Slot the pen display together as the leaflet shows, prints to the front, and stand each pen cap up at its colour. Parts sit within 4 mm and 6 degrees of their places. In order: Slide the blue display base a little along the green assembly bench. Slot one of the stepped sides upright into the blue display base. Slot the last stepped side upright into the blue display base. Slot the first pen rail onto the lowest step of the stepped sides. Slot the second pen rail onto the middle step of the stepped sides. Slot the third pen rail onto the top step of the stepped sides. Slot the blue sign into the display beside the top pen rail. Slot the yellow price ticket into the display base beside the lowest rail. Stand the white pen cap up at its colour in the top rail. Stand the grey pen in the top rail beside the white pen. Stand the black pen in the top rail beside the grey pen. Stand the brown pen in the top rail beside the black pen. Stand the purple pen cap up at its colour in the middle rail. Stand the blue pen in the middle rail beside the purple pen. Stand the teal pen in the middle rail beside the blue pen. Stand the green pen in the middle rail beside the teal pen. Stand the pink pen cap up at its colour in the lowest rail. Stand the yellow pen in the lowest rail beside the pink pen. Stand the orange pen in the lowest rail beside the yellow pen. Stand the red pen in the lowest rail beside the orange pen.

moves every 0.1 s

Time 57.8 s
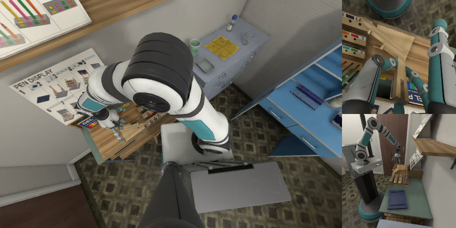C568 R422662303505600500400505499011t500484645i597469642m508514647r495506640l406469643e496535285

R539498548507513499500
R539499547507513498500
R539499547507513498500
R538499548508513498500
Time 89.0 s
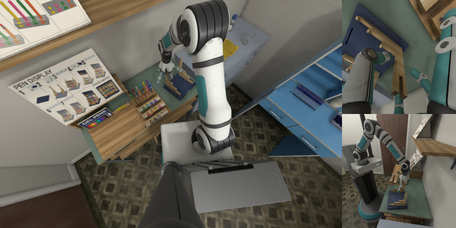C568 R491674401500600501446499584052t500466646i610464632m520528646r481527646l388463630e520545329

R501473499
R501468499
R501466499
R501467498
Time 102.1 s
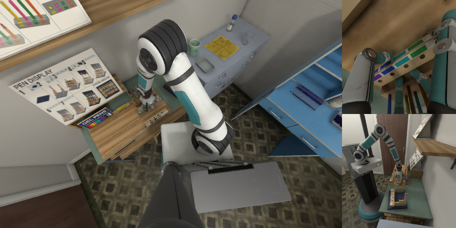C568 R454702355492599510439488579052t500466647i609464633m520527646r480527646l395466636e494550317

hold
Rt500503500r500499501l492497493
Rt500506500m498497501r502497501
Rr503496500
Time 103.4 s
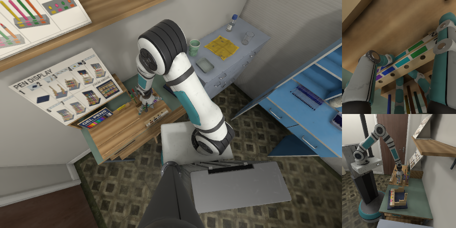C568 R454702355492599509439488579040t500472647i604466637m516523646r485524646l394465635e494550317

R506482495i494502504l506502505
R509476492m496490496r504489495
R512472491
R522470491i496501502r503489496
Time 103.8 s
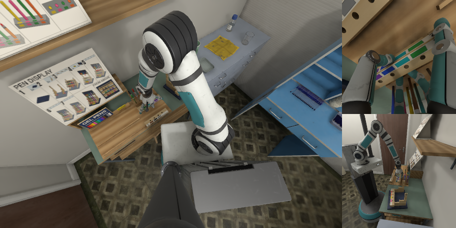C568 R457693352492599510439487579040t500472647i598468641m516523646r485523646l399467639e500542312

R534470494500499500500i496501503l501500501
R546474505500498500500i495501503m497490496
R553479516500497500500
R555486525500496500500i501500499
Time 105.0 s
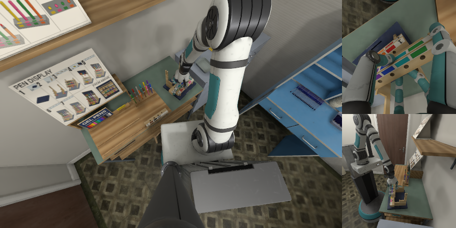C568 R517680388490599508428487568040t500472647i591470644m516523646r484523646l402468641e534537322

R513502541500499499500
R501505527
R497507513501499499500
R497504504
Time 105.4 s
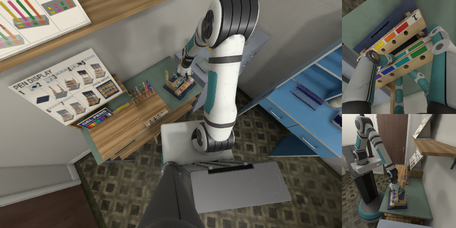C568 R519682401491599507427488567040t500472647i590471644m516523646r484522646l402468641e534543330

Rm499489496
hold
hold
R501500499
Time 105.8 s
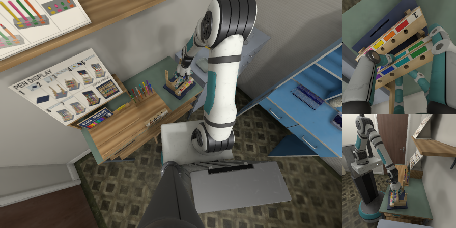C568 R519683401491599508427488567040t500472647i590471644m516523646r484522646l402468641e534543331

R500501499500500499500
R499503500499500498500
R498504500498499498500m500488497
R499504500
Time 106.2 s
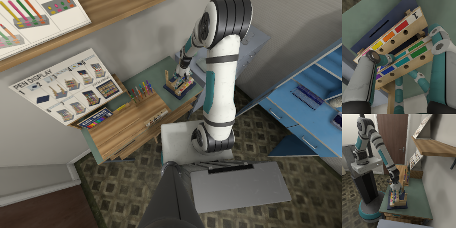C568 R518685402493600506426491566040t500472647i590470644m516523646r484522646l402468641e533544332

R500504500
R501504500
R501504499
R501504499
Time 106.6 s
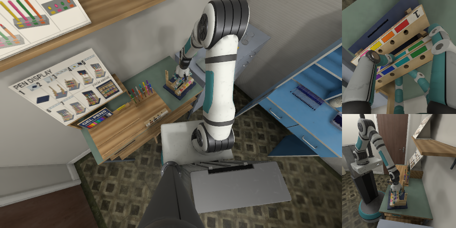C568 R518687402493600506426491566040t500472647i590470645m516523647r484522646l402468641e532546333

R501505499
R501504499
R501504499
R501503499
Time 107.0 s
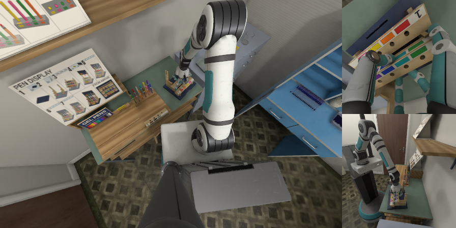C568 R518689402493600506426491566040t500472647i590470644m516523647r484522646l402468641e532547335

hold
R501499499m501488496r501488496
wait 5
Rt500510496m499494498r501493498
Rt500502500i500501500m500499500r500499500l499500500
Rt500499500i500499500m501500500r499500500
R501499499i500499500m501500500r499500500
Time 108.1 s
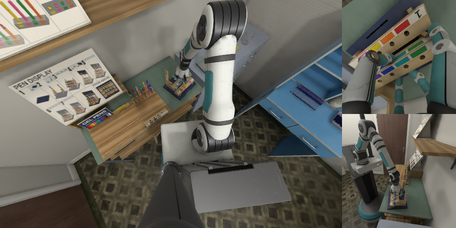C568 R518689402493600506426491566042t500470648i590470644m516524647r483523647l402468641e532547335

Rt500499500i500501500m501500500r499500500
Ri500501500m501501500r499501500l501500501
Rt500496499m503503499r497503499l500500501
Rt500495499i506499497m504504499r496504499l494498496
Rt500497499i517495490m503503500l490497492
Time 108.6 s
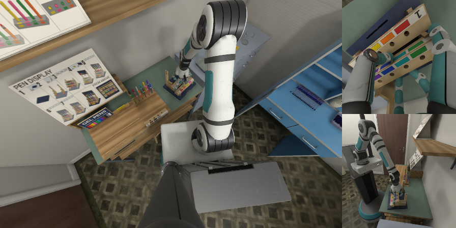C568 R518689402493600506426491566049t500467647i591470644m519526646r481526646l401468641e532547335

Ri515496491r499502501l491497493
Ri513496491l495498496
R501498499i510497492l496499497
R501494499l496499496
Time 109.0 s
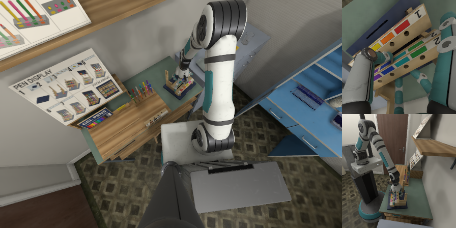C568 R518689402493600506426491566053t500465647i607465634m520528647r480528647l393465635e532547335

R501486499l496499496
R498479494i502499498
R490475482499501499500l493498493
R481477468499502499500
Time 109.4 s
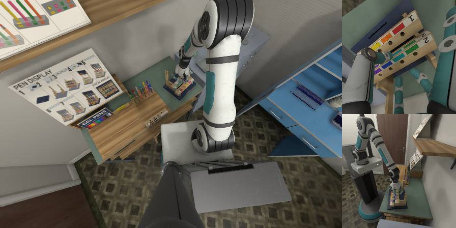C568 R516681398494600506426492567053t500465647i612463630m520528647r480528647l393465635e532542329

R472485454499503499500
R467492446499503499500
R465496444498504499500l496499496
R465498444498504499500
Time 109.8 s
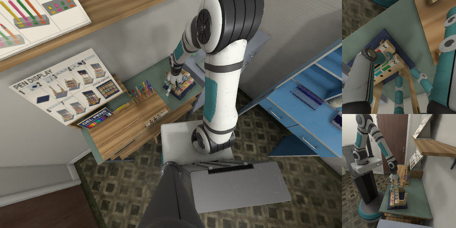C568 R502677377496600505430494571053t500465647i612463629m520528647r480528647l390465632e526534316

R465499443498504499500
R465500443498504499500
R465502444497504499500
R465505444497504499500
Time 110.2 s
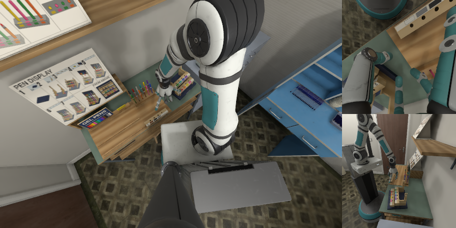C568 R486677353499600503434497575053t500465647i612463629m520528647r480528647l390465632e520530305

R466509444498504500500
R469515448498504500500
R474522457498503500500
R481526470
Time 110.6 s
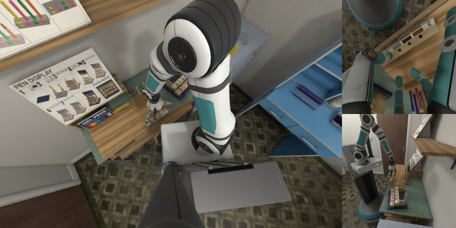C568 R473684331501600501438500579053t500465647i612463629m520528647r480528647l390465632e510531300

R491524485
R498518496
R501509499
hold
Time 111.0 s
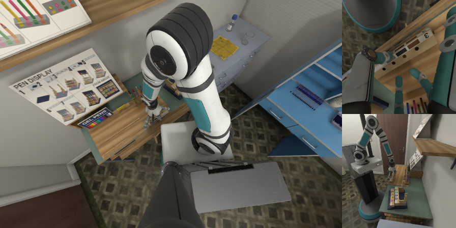C568 R471692327500600500438500579053t500465647i612463629m520528647r480528647l390465632e503536302

hold
hold
R501505500
R501511500
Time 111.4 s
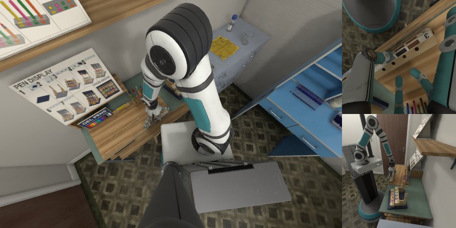C568 R470693327500600500438500579053t500465647i612463629m520528647r480528647l390465632e503536303

R500516500499501500500
R500518500
R501516500
R501511500
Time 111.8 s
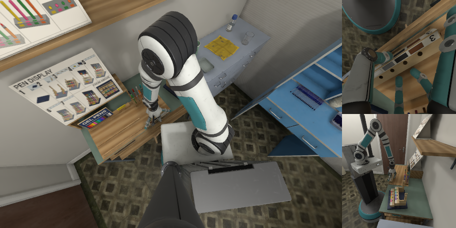C568 R470700327500600499439501579053t500465647i612463629m520528647r480528647l390465632e497541307

R501505499
R501501499
hold
hold
Rt500503500m498497500r503496500
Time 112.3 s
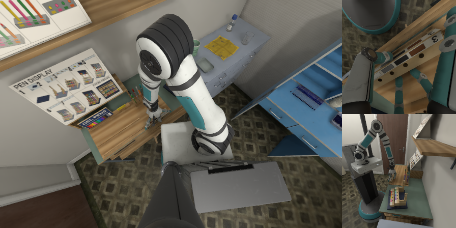C568 R470702327500600499439501579053t500466647i612463629m520528647r480528647l390465632e496542308

Rt500505500m497496500r503495500
Rm497496500r503495500
Rt500505500m497495500r504495500
Rt500499500m497495500r504495500
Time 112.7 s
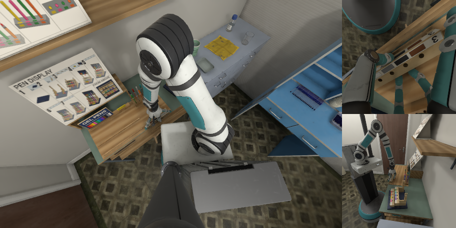C568 R470702327500600499439501579043t500470647i612463629m517524647r483523648l390465632e496542308

Rt500499500m497495500r501499499
Rt500504499m498498499r502496498l497499497
Rt500511496i496501503m497496497r503494496l499499499
Rt500516493i494502505m495493495r505491495l502500502
Rt500516493i494502505m495491495r506489495l505501504
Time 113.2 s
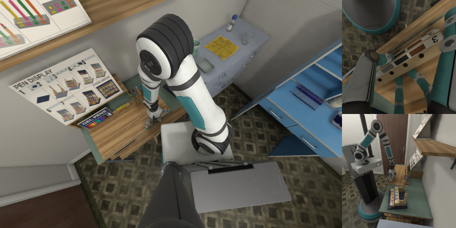C568 R470702327500600499439501579039t500471647i609464632m515522646r485522646l391465633e496542308

R501494500t500514494i494502505l506502505
R501485500i494502505r505489495l506502505
R502475500i494502504m497490496l505502504
R504468502i494502504r504489495
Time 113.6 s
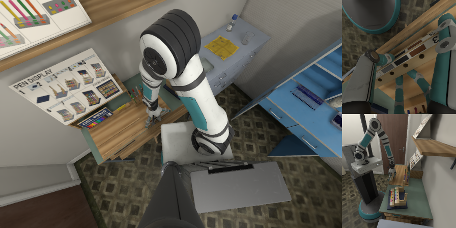C568 R471696327500600499439501579038t500471646i603466637m514522646r486522646l398467638e501538305

R510465512500499500500i494502504
R520466528500498500500i494502504l502500501
R530471540500498500500i493502504m497490496
R535478548500497500500i493502504r503489496
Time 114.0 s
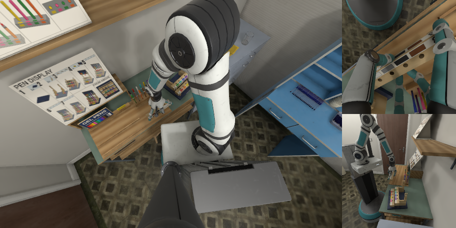C568 R478682338499600499437500578038t500471646i596468642m515522646r486522646l401467640e514531303

R537484552500496500500i494503503l502501501
R537487553501496499500i495502503m498490496l503501502
R538490553501496499500
R538492553500496499500t500514494m498489496r503488495l503502502
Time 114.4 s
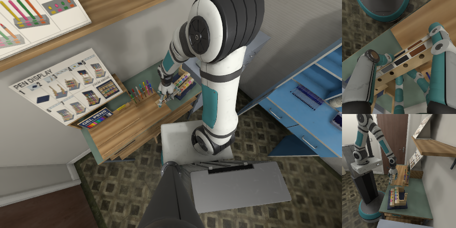C568 R494676361499600499433500574039t500471646i591470644m515522646r485522647l403468641e523531309

R538493554500496499500
R537493555501497499500
R534493556501497499500
R529494559501496500500
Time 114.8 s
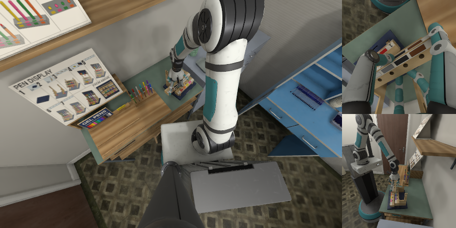C568 R509673385500600499429501570039t500471646i590469645m515522646r485521647l404468642e529536320

R518495557501497500500
R503497551501498499500
R494501538m499489496r502488495l502501501
R492506521
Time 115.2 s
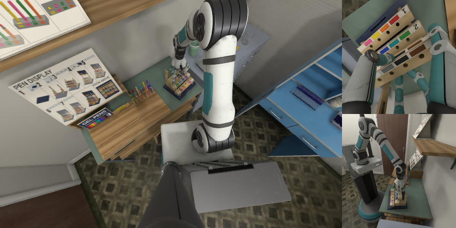C568 R512673407500600499426501568039t500471646i590469645m515522646r485521647l405468642e529544331

R495506508
hold
Rm500488496l502502501
hold
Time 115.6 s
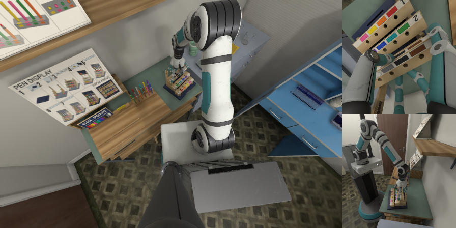C568 R510675409500600499427501568039t500471646i590469645m515522646r485521646l406468643e528546333

hold
R500500499l503502502
R498501500500499500500
R497502501500499499500
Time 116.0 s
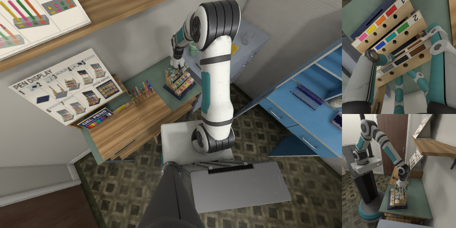C568 R509675409501600499426501567039t500471646i590469645m515521646r485521646l407469644e528547333

R498503501500499499500
R499504500r501487496l501501501
R500504500
R501504500
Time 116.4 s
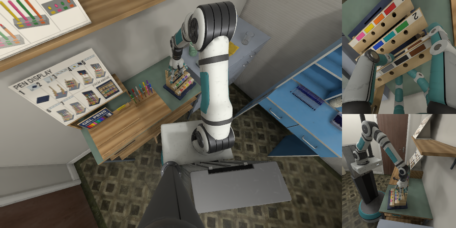C568 R509678410501600499426502567039t500471647i590469645m515521646r485521647l407468644e527548335

R501504500l500501500
R501504499
R501505499
R501505499
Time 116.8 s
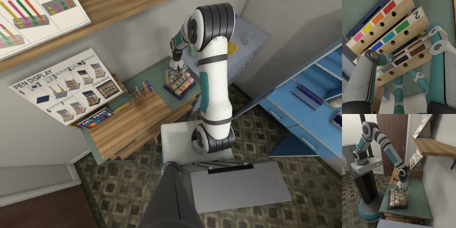C568 R509680410501600499426501567039t500470647i590469645m515521646r485521647l407468644e526549336

R501504499
hold
Rm501489496r500488496l501502500
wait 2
Rt500510496m499493498r502492497l502502501
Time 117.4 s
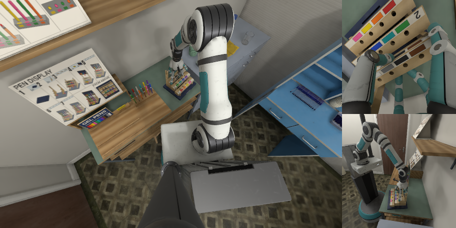C568 R509681410501600499426501567039t500470647i590469645m515521646r485521647l408468643e526550336

Rt500503499i500501500m500498499r500497499l500500501
Rt500499500i500500501m501500500r499500500
Ri500500501m501500500r499500500
Rt500499500i499500500m501500500r499501500l500501500
Ri497501501m501501500l498500499
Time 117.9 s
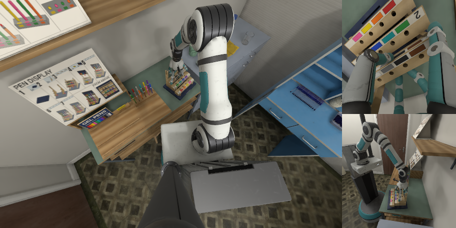C568 R509681410501600499426501567042t500468647i591468645m515523646r484523647l407467644e526550336

Rt500497500i497502501m503503500r498502500
Rt500496500i501501499m503503500r497503500l499500499
Rt500497500l502501501
Rt500500499m501501500r499501500
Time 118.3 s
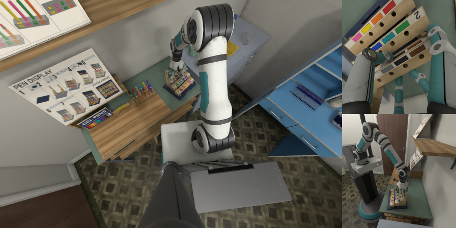C568 R509681410501600499426501567050t500465647i590469645m518526646r481525647l406467643e526550336

Rt500502500
Rt500502500
R501496499
R501489499
R501483499
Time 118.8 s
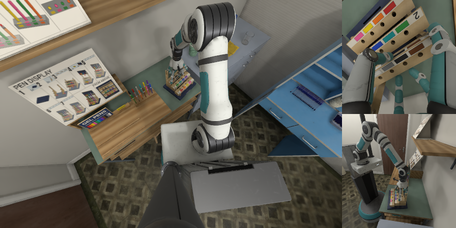C568 R509678410501600499426501567048t500467647i590469644m518526646r482525647l407468644e527549335

R501481499i503499499l498500499
R501483499i512497493m501501500r499502500l489498493
R501490499i516496490l485497490
R501496500i514497490l485496489
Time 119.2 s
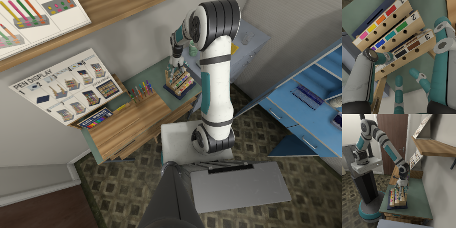C568 R509673410501600499426501567050t500467647i602466638m519526646r481526647l397466637e527546333

Ri511497492l489497491
Ri508498494l493498494
R502497499t500503500i506498495m499498500r502497499
R501489498t500506500m497496500r504494499
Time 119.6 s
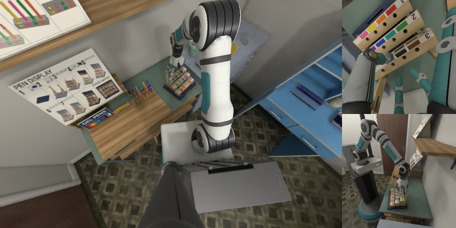C568 R509672410501600499426501567048t500468647i612463630m519526646r481526647l388463630e527546333

R499478497t500509500m495493500r506492500l499500499
R493465493t500511500m494491500r507490500l499500499
R484457488t500506500m494491500r504494500
R470459479500501500500t500506500m497496500r503495500
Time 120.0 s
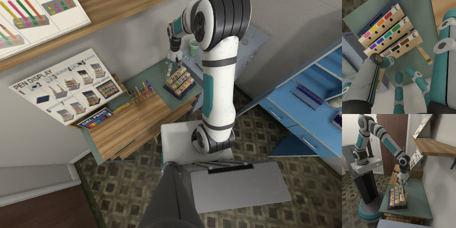C568 R503657406501600500426501567027t500479647i610464632m513517647r488517647l387463629e527540325

R458468471500502501500t500502499r501499499
R450480466500502501500t500506498i502500498m498498498r503496498l501500501
R447490464500502501500t500502500i503499497m499498500r501498500l499500500
R446496463t500503499i503499497m498498499r502498499l501500501
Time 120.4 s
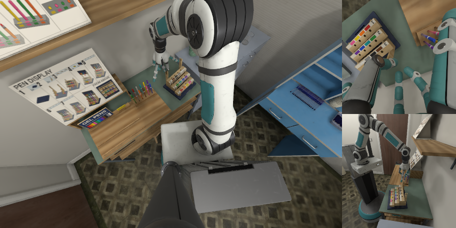C568 R481649392501600501428500569020t500483646i609464632m511515646r489514646l387463629e522534315

R446498463500502501500t500505498i501500499m497495498r503496498l505502504
R446499463500502501500t500499500i504499496m500499500r500501500l501500500
R447499463500502501500r499501501l496499496
R447499463500502502500t500496502i503499498l496499496
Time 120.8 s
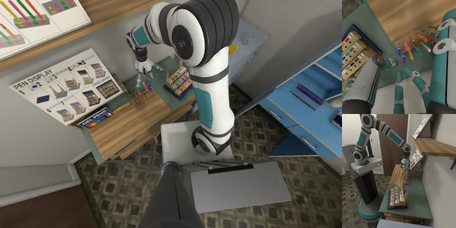C568 R457649376500600501430499571018t500483646i610465632m510513646r490514646l391465633e514534309

R446499463500502502500
R446499463500502501500i503499497m500501501l496499496
R446499463501502501500l496499496
R446499464501502502500l496499497
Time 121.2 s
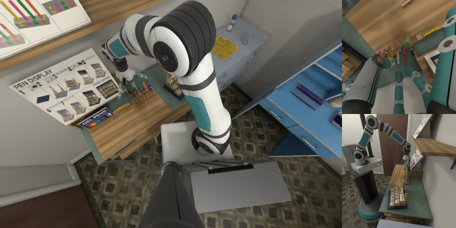C568 R433649360499600502432498574020t500482647i612464630m511515647r489514646l392465633e505536304

R446499463500502502500l496498496
R447500463500502501500
R446501463500502501500
R446503463500502502500
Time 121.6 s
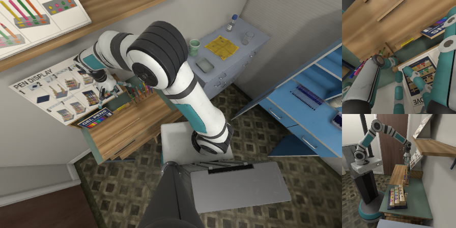C568 R409650344499600503435497576020t500482647i613464629m511515647r489514646l388463630e493541300

R446504463500502502500l499500499
R447506464500502501500
R447509464501502501500
R448513464501502502500
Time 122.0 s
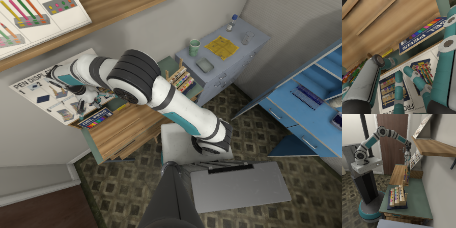C568 R385654328498600504437496578020t500482647i613464629m511515647r489514646l387463629e479552296

R451518466
R460525472
R471530480500501501500
R486526490
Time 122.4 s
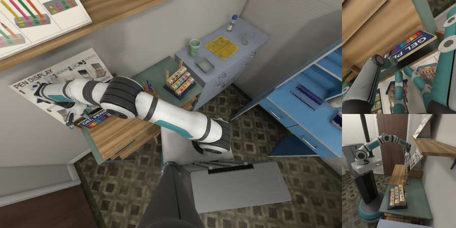C568 R369665318498600504439495579020t500482647i613464629m511515647r489514646l387463629e467569292

R497519497
R501509499
hold
hold
R501500500
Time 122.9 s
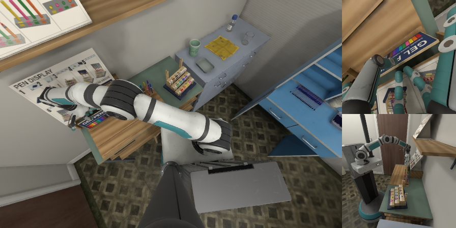C568 R368669317497600504439495579020t500482647i613464629m511515647r489514646l387463629e465572292

R499506503
R498513505
R498517504
R499515502500499501500
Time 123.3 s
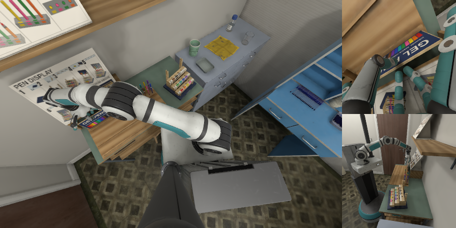C568 R367674319497600504439495579020t500482647i613464629m511515647r489514646l387463629e463577293

R500508501
hold
hold
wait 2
Rt500502500m499498500r501499500
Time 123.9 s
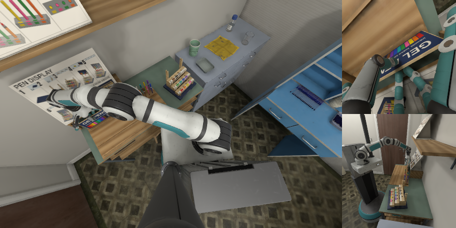C568 R367677319496600504438494578020t500482647i613464629m511515647r489514646l387463629e463578294

Rt500505500m497495500r503496500
Rt500505500
Rt500505500m496495500r503496500
Rt500505500m496495499r503496500
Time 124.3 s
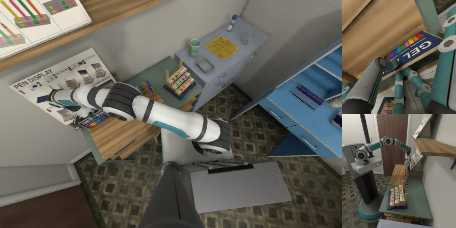C568 R367677319496600504438494578010t500487647i613464629m508510647r492510647l387463629e463578294

Rt500505500m496495499r503496500
Rt500506500m495494501r503496500
Rt500500499m499499499r505495501
Rt500505497i499500501m496495496r503496497l501500501
